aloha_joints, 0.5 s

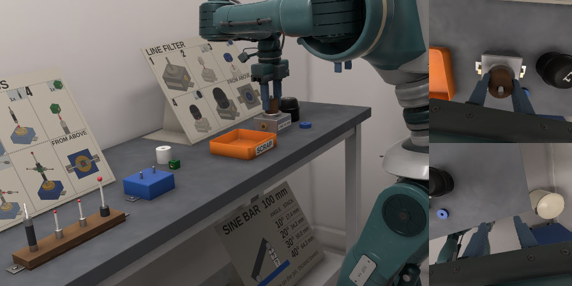R joints 108 70 -112 114 -87 83 -141, 403 -327 144, 0 0 -100, 5 -100 0, 47. L joints 88 2 -100 75 -90 80 -106, 461 -59 79, 0 0 -100, 0 -100 0, 38. Torso joints 432. Base. Camera -503 1033 428, 71 -64 -30, -68 -73 -8
[1.528, 0.030, -1.743, 1.317, -1.573, 1.394, -1.846, 0.35, 1.881, 1.226, -1.953, 1.992, -1.514, 1.442, -2.453, 0.43, 0.432, 0.000, 0.000, 0.000]

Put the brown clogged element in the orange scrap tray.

[1.581, 0.040, -1.705, 1.338, -1.533, 1.445, -1.842, 0.26, 1.881, 1.226, -1.953, 1.992, -1.514, 1.442, -2.453, 0.43, 0.432, 0.000, 0.000, 0.000]
